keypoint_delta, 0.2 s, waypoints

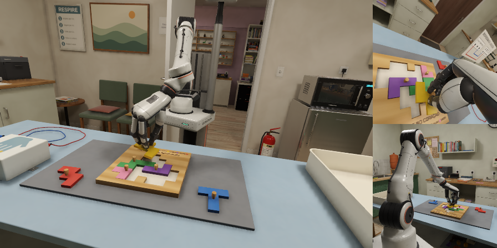R -127 306 658, -9 99 7, -75 -2 -66, 3, tips 21 53 177, 34 78 179, 9 78 178, -14 58 86, -30 57 78. Base. Camera 404, 2 32 95, 100 -7 0

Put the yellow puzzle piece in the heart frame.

R523513494496499498506500500t501506499i499496499m500499500r500500500l501500500 B500500500
